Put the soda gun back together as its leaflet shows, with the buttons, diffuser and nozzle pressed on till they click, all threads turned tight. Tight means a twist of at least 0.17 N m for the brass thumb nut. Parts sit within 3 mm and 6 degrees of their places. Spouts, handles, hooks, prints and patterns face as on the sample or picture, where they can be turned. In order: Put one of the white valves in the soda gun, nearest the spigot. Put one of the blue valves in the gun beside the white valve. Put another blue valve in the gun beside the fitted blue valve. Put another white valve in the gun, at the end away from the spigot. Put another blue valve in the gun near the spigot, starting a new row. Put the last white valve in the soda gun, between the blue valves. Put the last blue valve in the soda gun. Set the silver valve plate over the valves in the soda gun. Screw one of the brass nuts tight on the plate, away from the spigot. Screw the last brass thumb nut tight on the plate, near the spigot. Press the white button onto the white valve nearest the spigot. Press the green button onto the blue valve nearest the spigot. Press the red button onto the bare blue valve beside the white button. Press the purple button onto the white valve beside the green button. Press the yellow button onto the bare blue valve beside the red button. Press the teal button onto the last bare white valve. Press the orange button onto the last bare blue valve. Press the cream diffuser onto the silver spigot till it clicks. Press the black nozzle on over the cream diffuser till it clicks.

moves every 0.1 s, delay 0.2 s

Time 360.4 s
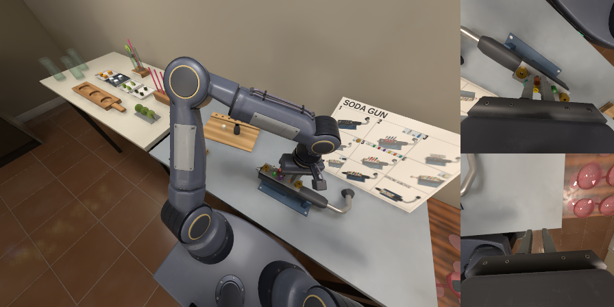C554 R628612238500600500584500445020e569538188 L552623310500600499400500505013e479546330 E533554

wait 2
L499503500
L499506500
L498506500
L498504499
hold
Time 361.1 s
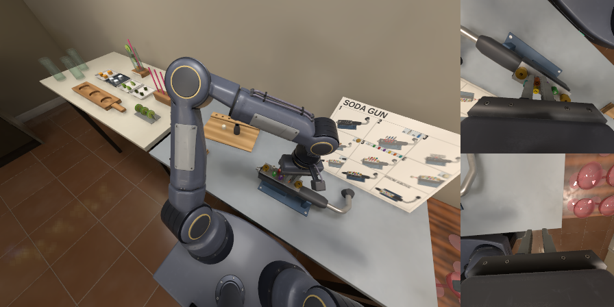C554 R628612238500600500584500445020e569537188 L552625310500600500400500505013e479547331 E533554

hold
hold
L499505500
L499510500
L499512500
